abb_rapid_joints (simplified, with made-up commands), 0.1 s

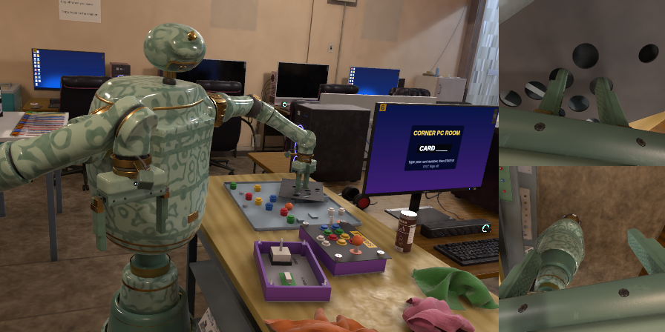R joints -41 77 69 131 157 -146 114, 274 -435 1111, 0 1 -100, -40 -92 -1, 110. L joints 84 92 -111 66 125 -70 -35, 276 707 882, 0 0 -100, 41 91 0, 36. Torso joints 363. Base. Camera 742 -1028 1463, -37 89 -27, 91 40 7
T_ROB_R: MoveAbsJ [-40.8,77.2,69.4,131.2,157.0,-146.0,113.7], v10, fine, tool0;
T_ROB_R: g_MoveTo 110.0;
T_ROB_L: MoveAbsJ [83.5,91.6,-111.4,65.6,125.0,-70.3,-35.3], v10, fine, tool0;
T_ROB_L: g_MoveTo 36.3;
Set_torso [362.6];
Set_base [0.0,0.0,0.0];

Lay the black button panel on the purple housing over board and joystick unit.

T_ROB_L: MoveAbsJ [83.3,91.5,-111.6,65.6,125.1,-69.8,-35.5], v30, fine, tool0;
Set_base [-0.1,0.0,0.0];
